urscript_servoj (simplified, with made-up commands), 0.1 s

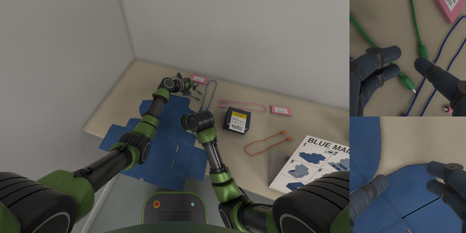R joints -20 -4 119 9 -79 150, 466 -89 837, 8 -16 -98, -68 -73 7, 42, tips 0 -30 145, 12 29 147, -12 29 147. L joints -18 33 59 64 -46 93, 742 -103 856, 43 -39 -81, 21 -84 51, 15, tips 0 16 146, 12 -16 147, -12 -16 147. Torso joints 585. Base. Head 0 58. Camera 102 -1 1576, 53 0 -85, 0 -100 0
right: servoj([-0.3500, -0.0633, 2.0744, 0.1592, -1.3824, 2.6190])
right: rq_move(170)
right: set_thumb([0.000, -0.030, 0.145])
right: set_index([0.012, 0.029, 0.147])
right: set_middle([-0.012, 0.029, 0.147])
left: servoj([-0.3143, 0.5674, 1.0331, 1.1155, -0.8057, 1.6204])
left: rq_move(224)
left: set_thumb([0.000, 0.016, 0.146])
left: set_index([0.012, -0.016, 0.147])
left: set_middle([-0.012, -0.016, 0.147])
set_torso([0.585])
set_base([0.000, 0.000, 0.0000])
set_head([-0.0002, 1.0127])

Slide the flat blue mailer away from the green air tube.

right: servoj([-0.3499, -0.0640, 2.0759, 0.1594, -1.3828, 2.6187])
right: rq_move(169)
left: servoj([-0.3061, 0.5707, 1.0297, 1.1081, -0.7999, 1.5885])
